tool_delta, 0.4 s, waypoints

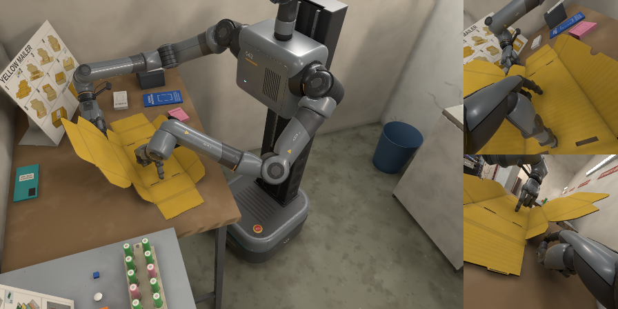R -462 946 988, 17 95 -27, 27 -31 -91, 0, tips 35 78 95, 29 110 120, 6 40 65, -13 37 60. L -235 926 815, -1 100 1, 68 1 -73, 61, tips 16 7 123, 28 -97 125, 6 -44 75, -13 -41 67. Base. Camera 1743, 4 72 69, 100 -5 0

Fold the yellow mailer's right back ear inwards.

R499501502500500500500t500500500i500500501m500500500r500500500 L508508510500500492496t502496500i500500500m500500500r500500500 B500500500
